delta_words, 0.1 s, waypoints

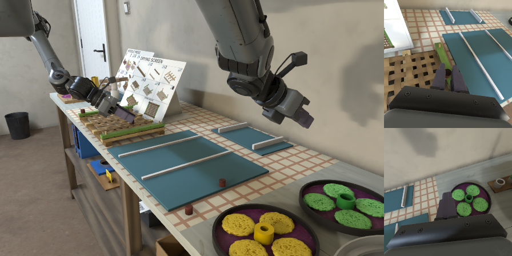R 263 208 638, 74 57 36, 43 0 -90, 0. L -237 334 1067, 81 57 11, 14 -1 -99, 18. Base. Camera 418, 0 33 94, 100 0 0

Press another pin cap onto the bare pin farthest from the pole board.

R right 0 L left 20 up 2 away 49 tipaway 0 close 18 B500500500
